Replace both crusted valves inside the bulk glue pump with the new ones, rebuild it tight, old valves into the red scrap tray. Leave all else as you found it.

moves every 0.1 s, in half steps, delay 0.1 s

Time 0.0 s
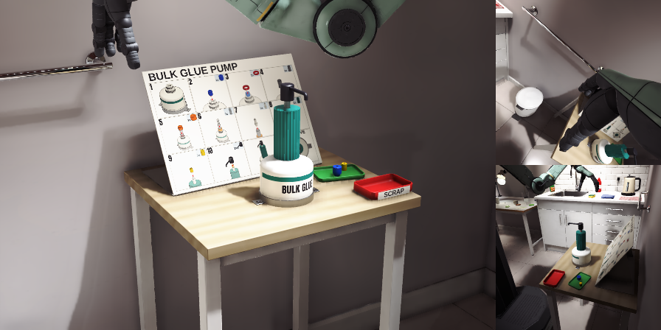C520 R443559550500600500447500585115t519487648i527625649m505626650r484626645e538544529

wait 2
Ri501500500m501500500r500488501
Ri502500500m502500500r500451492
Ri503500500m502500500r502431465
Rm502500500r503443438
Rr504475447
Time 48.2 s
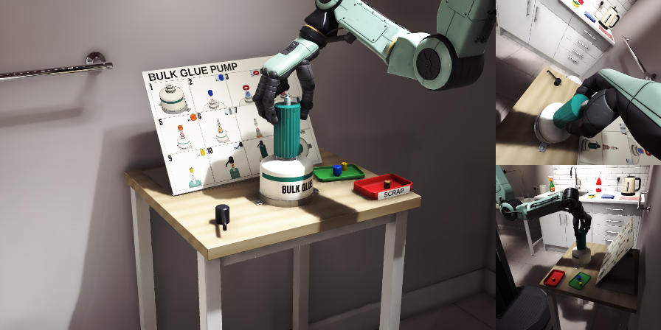C520 R521606615501600499406500466053t520519649i531591650m508591650r486551567e590566559

R500500500502578500500t500497500i499506500r500499506
R500500500500572500500i500504500m500504499r500499508
R500500498502566501500i500501500m500500499r500499507
R500500498502564501500r500499506
R500500498502562500500r500499504
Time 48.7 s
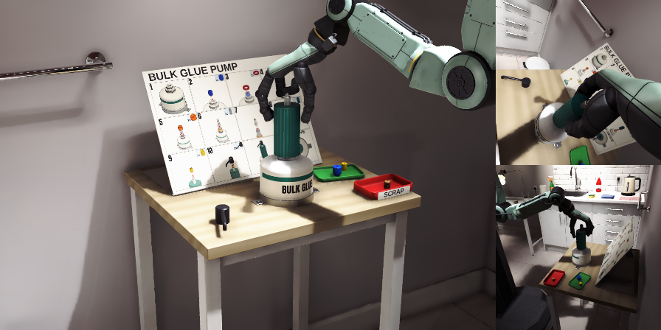C520 R521606615500600500410500543063t519515649i531597650m508597650r487549576e599570542

R498500500502560500500r500499503
R498500500500558500500
R498500499500558500500
R500500498502560500500
R500500500502562500500
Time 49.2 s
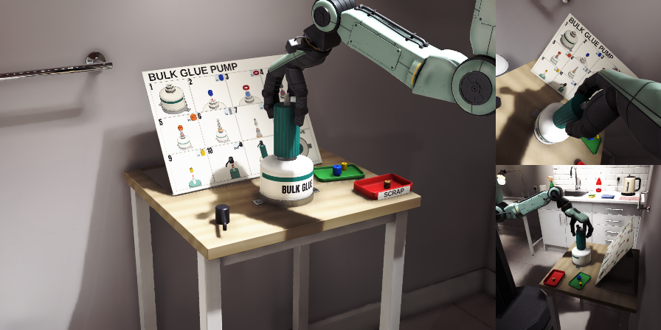C520 R521606615500600500448500586063t519515649i531597650m508597650r487548580e602571536

R500500500500562500500
R498500500500564498500
R498500500500568498500
R498500500500572500500t500502500i500499500m500499500
R500502498498578500500t500505500i500495500m500496500
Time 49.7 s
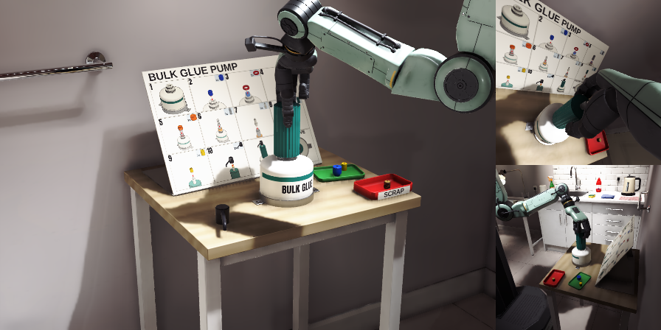C520 R521606616500600501510499600063t519515649i531597650m508597650r487548580e594570539

R500500498498584499500t500505500m500495500
R498500500498566499500t500505500i500495500m500495500
R498500500498530499500t500504500i500495500m500495500
R500500500498504499500t500499500i500495500m500496500
R502500500500496498500t501502500i500499500m500499500
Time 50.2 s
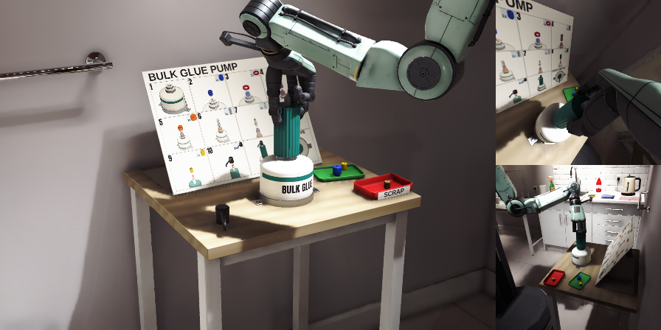C520 R521606615500600500559500581052t519520649i531591650m508591650r487548580e580566546

R502500500500476498500t501509499i499497499m500497499r500500498
R500500498500444500500t501516498i499495499m500495499r500500496
R500500500500422500500t500516498i499493499
R502500500500422502500t500516497i500491499m500493498r500500496
R502500500500426502500m500492498r500500497
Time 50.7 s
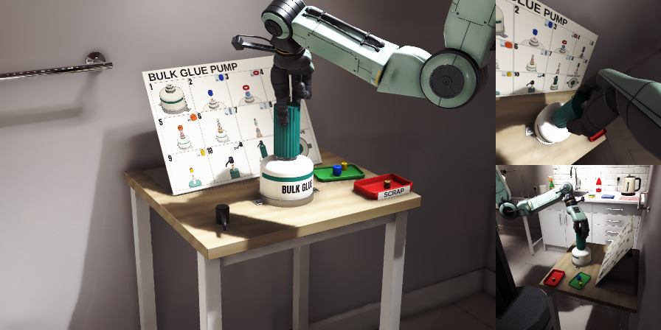C520 R521606615501600500517500599050t520521649i531590650m508590650r487548576e589569542

R500500500500430500500i499491499r500500497
R500500500500434502500r500501497
R500498500499438502500
R502498500499440502500r500501497
R500500500500440500500
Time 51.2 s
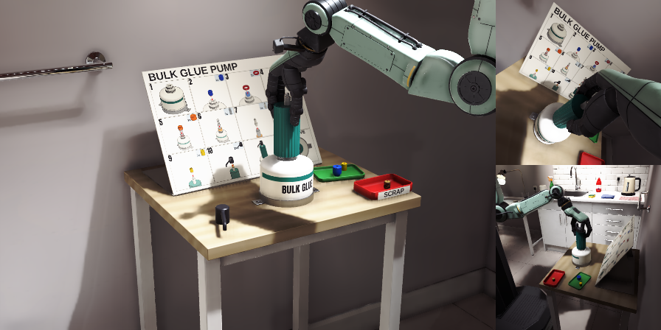C520 R521606615500600500454500589050t520521648i531590650m508590650r487549571e601571536

R500500500500440500500r500501497
R500498500498440500500
R500500500498440500500
R500500500500438500500r500502499
R500498500500436500500
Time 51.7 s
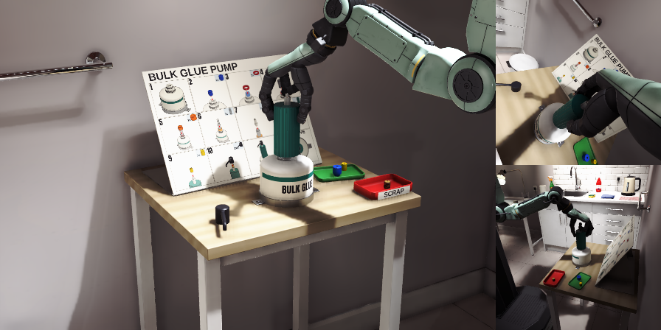C520 R521606615500600500412500548050t519521648i531590650m508590650r487550568e601571539

R500500500500434500500
R500500500500428500500
R500500500498422499500
R500500502498418499500
R500500502500414498500
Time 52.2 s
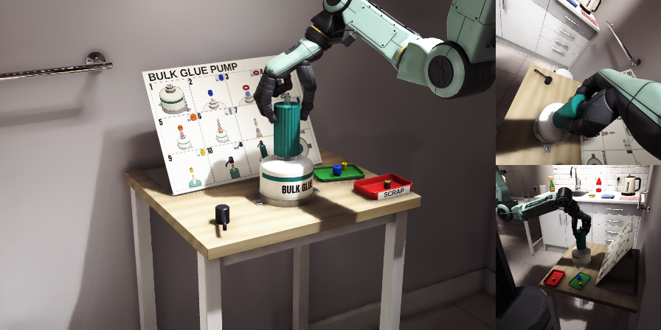C520 R521606615500600500402500481050t519521648i531590650m508590650r487552567e594568552

R500498500500426500500
R500498500498460499500
hold
hold
R500500500502500500500t500514498i500493499m500494499
